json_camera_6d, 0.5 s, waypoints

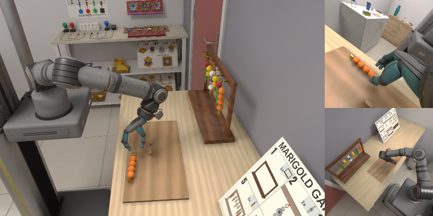R -100 145 923, 11 96 24, -98 15 -13, 34, tips 12 16 104, 17 62 106, 3 63 105. Base. Camera 703, -2 -84 -55
{"arm": {"position": [-0.100, 0.145, 0.923], "rotation": [0.158, 0.220, -0.963, -0.981, 0.148, -0.128], "gripper": 0.034, "thumb": [0.012, 0.016, 0.104], "index": [0.017, 0.062, 0.106], "middle": [0.003, 0.063, 0.105]}, "base": [0.000, 0.000, 0.000]}

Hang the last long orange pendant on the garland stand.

{"arm": {"position": [-0.115, 0.167, 0.934], "rotation": [-0.012, 0.223, -0.975, -1.000, 0.015, 0.016], "gripper": 0.034, "thumb": [0.013, 0.016, 0.104], "index": [0.018, 0.063, 0.106], "middle": [0.003, 0.063, 0.105]}, "base": [0.000, 0.000, 0.000]}
